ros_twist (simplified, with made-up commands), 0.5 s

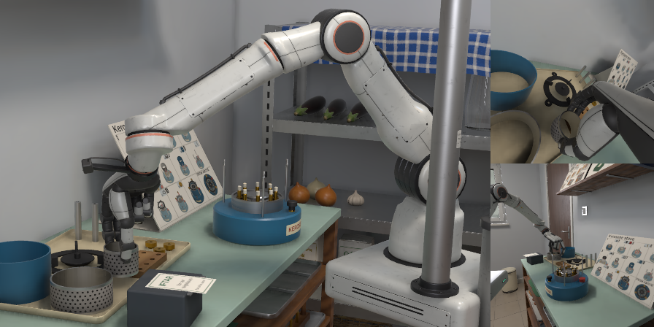R 487 477 85, 1 0 -100, 92 -39 1, 63, tips 22 23 177, 34 107 178, 9 108 178, -14 58 81, -30 58 73. Base. Camera -789 1433 607, 68 -70 -21, -72 -70 2

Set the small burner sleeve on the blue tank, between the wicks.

twist: {linear: {x: 0.028, y: -0.208, z: 0.066}, angular: {x: -0.01, y: 0.01, z: 0.00}}
gripper: {position: 0.049}
thumb: {thumb_x: 0.000, thumb_y: 0.000, thumb_z: 0.000}
index: {index_x: 0.000, index_y: 0.000, index_z: 0.000}
middle: {middle_x: 0.000, middle_y: 0.000, middle_z: 0.000}
ring: {ring_x: 0.000, ring_y: 0.002, ring_z: -0.003}
little: {little_x: -0.001, little_y: 0.002, little_z: -0.001}
cmd_vel: {linear: {x: 0.000, y: 0.000}, angular: {z: 0.000}}
